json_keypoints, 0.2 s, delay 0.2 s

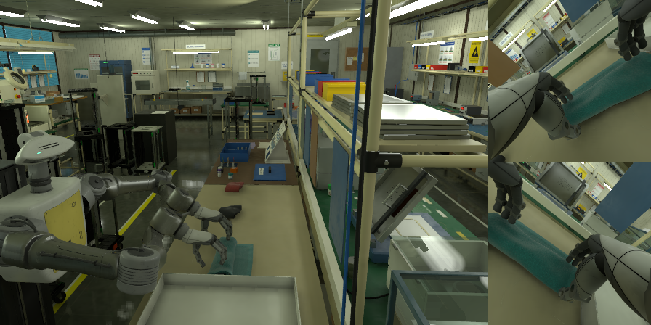R 607 80 857, 28 0 -96, 96 1 28, 58, tips 13 13 134, 24 88 135, 6 88 135, -11 89 131. L 607 255 855, 28 0 -96, -96 0 -28, 58, tips 13 -14 134, 24 -87 135, 7 -88 135, -11 -88 131. Base. Camera 817 -1100 1560, -7 96 -27, 100 7 -1
{"right": {"points": [573.2, 79.5, 971.9, 569.5, 79.1, 845.8, 644.3, 79.9, 867.7], "thumb": [12.5, 13.5, 133.7], "index": [24.5, 87.7, 135.5], "middle": [6.4, 87.6, 135.4], "ring": [-11.4, 88.7, 131.1]}, "left": {"points": [574.0, 254.9, 970.5, 570.0, 254.9, 844.4, 644.8, 255.2, 866.0], "thumb": [12.5, -13.6, 133.9], "index": [24.5, -87.3, 135.3], "middle": [6.8, -88.1, 135.0], "ring": [-11.4, -88.4, 131.4]}, "base": [0.0, 0.0, 0.000]}

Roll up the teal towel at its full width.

{"right": {"points": [578.2, 81.9, 942.0, 585.4, 81.3, 819.0, 638.9, 81.3, 834.8], "thumb": [14.8, 26.4, 134.7], "index": [24.5, 75.6, 135.5], "middle": [6.4, 75.0, 135.4], "ring": [-11.4, 76.6, 131.2]}, "left": {"points": [590.9, 257.7, 941.1, 597.3, 257.5, 817.9, 651.7, 257.1, 833.8], "thumb": [14.8, -25.9, 133.9], "index": [24.5, -75.2, 135.3], "middle": [6.8, -76.0, 135.0], "ring": [-11.4, -75.9, 131.4]}, "base": [0.1, -0.1, 0.000]}
